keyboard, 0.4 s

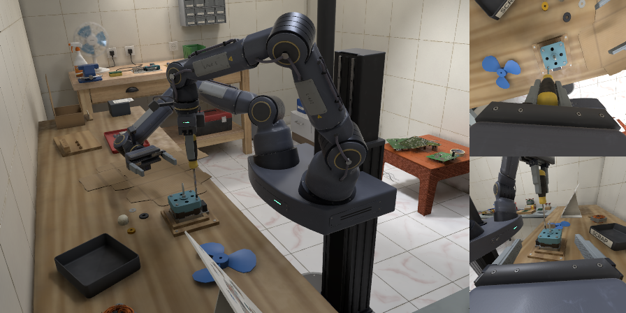R -277 509 1180, 65 7 -76, -76 0 -65, 110. L -145 410 1041, 0 100 0, -5 0 100, 29. Base. Camera 640, -2 38 92, 100 5 0

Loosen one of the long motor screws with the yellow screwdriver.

L> d3 s1 q51 x28
